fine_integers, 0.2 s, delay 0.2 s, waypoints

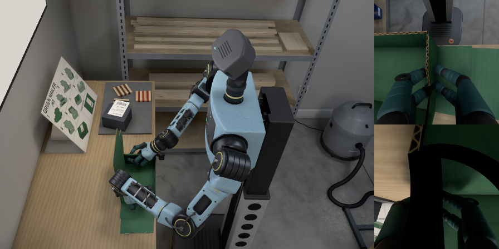R 426 -136 30, 75 3 -66, -6 100 -1, 5, tips 18 -14 128, 19 7 127, -19 7 127, -19 -14 129. L 375 83 21, -28 -19 -94, -7 98 -18, 0, tips 19 2 130, 19 -12 131, -19 -9 130, -19 4 128. Base. Camera 270 917 1324, -6 -71 -70, -100 2 6
42625,-13638,3042,-715,22921,118,513,1819,-1418,12784,1857,715,12694,-1857,682,12708,-1857,-1427,12885,37460,8255,2111,565,-28372,2644,0,1878,197,13009,1857,-1177,13076,-1857,-949,13034,-1857,351,12776,0,0,0

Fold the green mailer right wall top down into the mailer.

42690,-13789,2138,-560,22274,97,0,1819,-886,12592,1857,24,12398,-1857,-137,12370,-1857,-165,12438,37486,8331,1342,683,-28214,2547,0,1873,-881,12448,1857,804,12088,-1857,1084,12085,-1857,-1134,12109,-31,-28,-1
